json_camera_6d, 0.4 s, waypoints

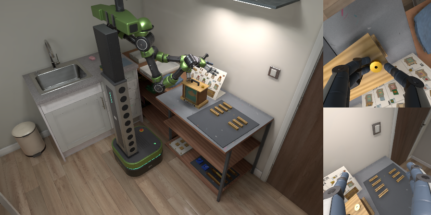R 400 -302 1754, 88 34 32, 4 63 -78, 126, tips 0 -75 146, 12 74 147, -12 74 147. L 244 -266 2105, 4 78 63, -8 -63 78, 30, tips 0 24 145, 12 -23 147, -12 -23 147. Base. Camera 1331, -4 -78 -63
{"right": {"position": [0.400, -0.302, 1.754], "rotation": [0.469, -0.700, -0.539, 0.041, 0.626, -0.779], "gripper": 0.126, "thumb": [0.000, -0.075, 0.146], "index": [0.012, 0.074, 0.147], "middle": [-0.012, 0.074, 0.147]}, "left": {"position": [0.244, -0.266, 2.105], "rotation": [-0.996, 0.078, -0.034, -0.076, -0.626, 0.776], "gripper": 0.030, "thumb": [0.000, 0.024, 0.145], "index": [0.012, -0.023, 0.147], "middle": [-0.012, -0.023, 0.147]}, "base": [0.000, 0.000, 0.000]}

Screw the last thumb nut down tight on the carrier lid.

{"right": {"position": [0.400, -0.302, 1.754], "rotation": [0.468, -0.701, -0.539, 0.041, 0.626, -0.779], "gripper": 0.126, "thumb": [0.000, -0.075, 0.146], "index": [0.012, 0.074, 0.147], "middle": [-0.012, 0.074, 0.147]}, "left": {"position": [0.245, -0.266, 2.104], "rotation": [-0.997, 0.073, -0.030, -0.069, -0.627, 0.776], "gripper": 0.021, "thumb": [0.000, 0.020, 0.145], "index": [0.012, -0.018, 0.147], "middle": [-0.012, -0.018, 0.147]}, "base": [0.000, 0.000, 0.000]}
